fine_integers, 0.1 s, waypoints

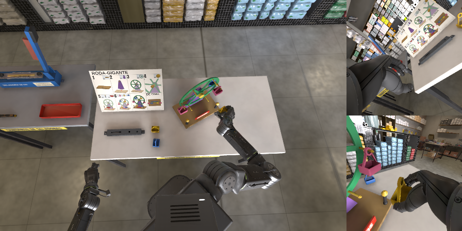R 275 -598 141, 54 -21 -81, -20 -97 11, 46, tips 13 9 105, 20 68 105, 6 68 105, -8 36 47, -18 35 43. L 496 178 162, 37 -10 -93, -78 51 -36, 28, tips 13 -19 104, 20 -59 105, 5 -60 105, -8 -34 55, -18 -32 50. Base. Camera 158 -58 1228, 26 -25 -93, -67 -74 1
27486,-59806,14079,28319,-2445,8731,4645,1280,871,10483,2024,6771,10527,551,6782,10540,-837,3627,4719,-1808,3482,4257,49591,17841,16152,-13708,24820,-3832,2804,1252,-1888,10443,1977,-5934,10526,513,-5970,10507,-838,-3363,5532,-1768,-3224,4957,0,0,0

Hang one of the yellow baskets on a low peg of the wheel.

30789,-54698,12079,27357,-1380,9333,3213,1389,2183,10378,1898,6108,10478,521,6221,10438,-852,3610,4711,-1749,3390,4345,49738,17706,16152,-13708,24817,-3813,2707,1265,-1883,10444,1973,-5895,10531,511,-5974,10504,-852,-3334,5447,-1824,-3237,4931,22,-25,0
